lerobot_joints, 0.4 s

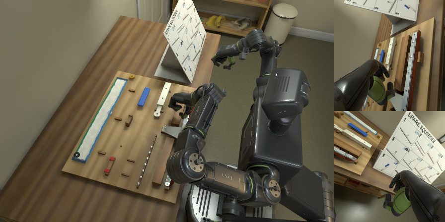R joints 144 93 -85 140 -78 110 -123, 257 -346 89, 0 1 -100, 98 -20 0, 7, tips 17 31 106, 18 63 108, 6 43 74, -10 40 66, -22 39 60. L joints 123 16 -88 114 82 -84 54, 392 -30 72, 23 29 -93, -76 65 1, 6, tips 17 -32 107, 18 -62 108, 6 -43 74, -10 -41 66, -21 -39 60. Torso joints 198. Base. Camera 289 621 945, 13 -59 -79, -96 -27 4
{"right_j1.pos": 144.0, "right_j2.pos": 93.2, "right_j3.pos": -84.5, "right_j4.pos": 139.6, "right_j5.pos": -77.6, "right_j6.pos": 110.3, "right_j7.pos": -123.3, "right_grip.pos": 8, "right_thumb_x.pos": 17.4, "right_thumb_y.pos": 31.0, "right_thumb_z.pos": 106.2, "right_index_x.pos": 17.7, "right_index_y.pos": 63.2, "right_index_z.pos": 107.6, "right_middle_x.pos": 6.4, "right_middle_y.pos": 43.5, "right_middle_z.pos": 74.3, "right_ring_x.pos": -10.2, "right_ring_y.pos": 40.2, "right_ring_z.pos": 65.9, "right_little_x.pos": -21.6, "right_little_y.pos": 39.1, "right_little_z.pos": 59.5, "left_j1.pos": 123.0, "left_j2.pos": 15.7, "left_j3.pos": -88.2, "left_j4.pos": 114.2, "left_j5.pos": 81.7, "left_j6.pos": -83.7, "left_j7.pos": 54.0, "left_grip.pos": 6, "left_thumb_x.pos": 17.2, "left_thumb_y.pos": -32.2, "left_thumb_z.pos": 106.5, "left_index_x.pos": 17.8, "left_index_y.pos": -62.1, "left_index_z.pos": 108.0, "left_middle_x.pos": 6.1, "left_middle_y.pos": -43.4, "left_middle_z.pos": 74.0, "left_ring_x.pos": -9.9, "left_ring_y.pos": -40.6, "left_ring_z.pos": 65.7, "left_little_x.pos": -21.3, "left_little_y.pos": -39.1, "left_little_z.pos": 59.5, "t1.pos": 197.9, "forward.pos": 0.0, "left.pos": 0.0, "turn_left.pos": 0.0}

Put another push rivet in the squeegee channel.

{"right_j1.pos": 143.9, "right_j2.pos": 93.5, "right_j3.pos": -84.6, "right_j4.pos": 139.7, "right_j5.pos": -77.8, "right_j6.pos": 110.2, "right_j7.pos": -123.4, "right_grip.pos": 8, "right_thumb_x.pos": 17.4, "right_thumb_y.pos": 31.0, "right_thumb_z.pos": 106.6, "right_index_x.pos": 17.6, "right_index_y.pos": 63.0, "right_index_z.pos": 107.4, "right_middle_x.pos": 6.3, "right_middle_y.pos": 43.7, "right_middle_z.pos": 74.0, "right_ring_x.pos": -10.3, "right_ring_y.pos": 40.2, "right_ring_z.pos": 65.7, "right_little_x.pos": -21.5, "right_little_y.pos": 39.3, "right_little_z.pos": 58.8, "left_j1.pos": 121.1, "left_j2.pos": 32.0, "left_j3.pos": -90.4, "left_j4.pos": 119.7, "left_j5.pos": 79.2, "left_j6.pos": -81.3, "left_j7.pos": 45.4, "left_grip.pos": 6, "left_thumb_x.pos": 17.2, "left_thumb_y.pos": -32.3, "left_thumb_z.pos": 106.5, "left_index_x.pos": 17.8, "left_index_y.pos": -62.1, "left_index_z.pos": 108.0, "left_middle_x.pos": 6.5, "left_middle_y.pos": -43.5, "left_middle_z.pos": 74.6, "left_ring_x.pos": -9.9, "left_ring_y.pos": -40.6, "left_ring_z.pos": 65.7, "left_little_x.pos": -20.9, "left_little_y.pos": -39.1, "left_little_z.pos": 59.6, "t1.pos": 198.8, "forward.pos": 0.0, "left.pos": 0.0, "turn_left.pos": 0.0}
